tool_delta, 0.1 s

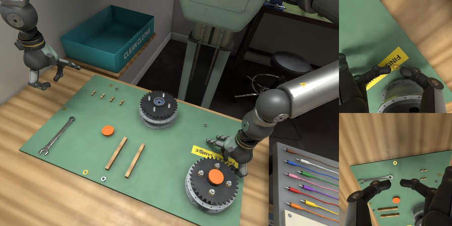R -358 480 509, 0 100 0, 41 0 91, 17, tips 0 -18 129, 23 103 129, 0 17 131, -23 103 129. L 268 607 301, 1 100 0, 40 0 -92, 17, tips 0 18 129, 23 -103 129, 0 -17 130, -23 -103 129. Base. Camera 626, 8 76 65, 99 -10 0

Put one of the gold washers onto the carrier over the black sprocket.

R501500500500500500501t500500500i500501499m500500500r500501500 L500500508500500500501t500500500i500500500m500500500r500500500 B500500500
